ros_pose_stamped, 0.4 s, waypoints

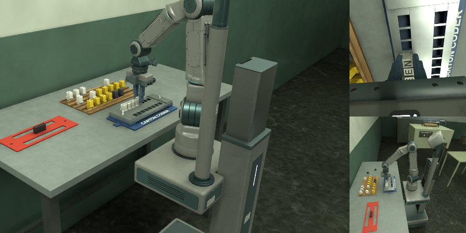R 386 -54 57, 1 0 -100, -100 0 -1, 19. Base. Camera -621 1141 723, 51 -75 -43, -81 -59 7
pose: {position: {x: 0.3861, y: -0.0538, z: 0.0570}, orientation: {x: -0.709, y: 0.706, z: -0.001, w: 0.003}}
gripper: {position: 0.0187}
base: {forward: 0.0000, left: 0.0000, turn_left: 0.000}

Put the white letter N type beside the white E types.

pose: {position: {x: 0.3864, y: -0.0538, z: 0.0522}, orientation: {x: -0.709, y: 0.705, z: -0.001, w: 0.003}}
gripper: {position: 0.0089}
base: {forward: 0.0002, left: 0.0000, turn_left: 0.001}
